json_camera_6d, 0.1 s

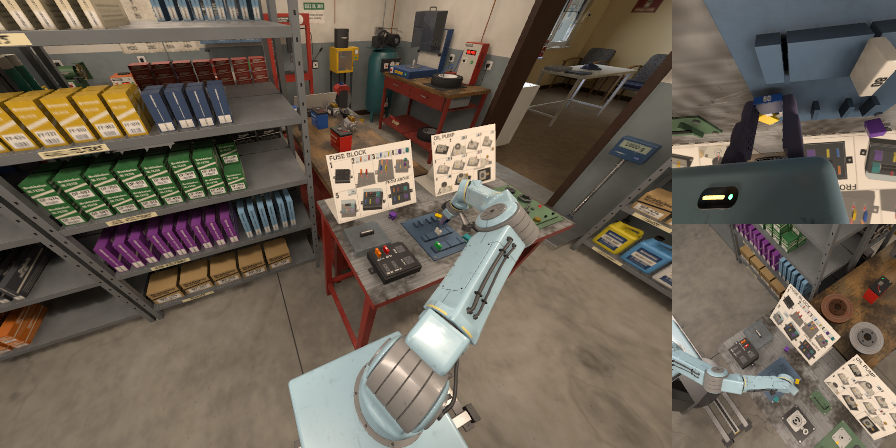R 467 -11 977, -11 56 82, -87 35 -35, 28. Base. Camera 1582, 0 -72 -69
{"arm": {"position": [0.467, -0.011, 0.977], "rotation": [0.482, 0.752, -0.450, -0.869, 0.346, -0.353], "gripper": 0.028}, "base": [0.000, 0.000, 0.000]}

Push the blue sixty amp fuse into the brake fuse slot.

{"arm": {"position": [0.449, -0.020, 0.945], "rotation": [0.564, 0.663, -0.492, -0.823, 0.399, -0.405], "gripper": 0.000}, "base": [0.000, 0.000, 0.000]}
